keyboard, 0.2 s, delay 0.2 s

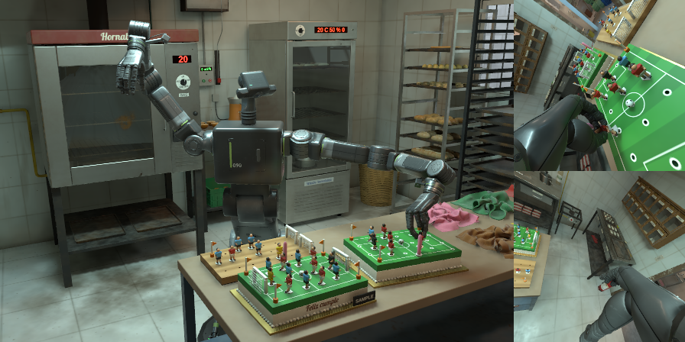R -416 165 1682, 0 100 0, -12 0 -99, 96, tips 15 -12 123, 21 106 124, 4 106 125, -13 107 122, -28 104 102. L 529 631 1477, 10 94 -32, 94 1 35, 7, tips 15 -36 124, 24 -58 125, 6 -58 125, -10 -43 56, -22 -42 51. Base. Camera 756, 0 26 96, 100 1 0

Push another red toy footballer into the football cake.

L> d1 f4 x7
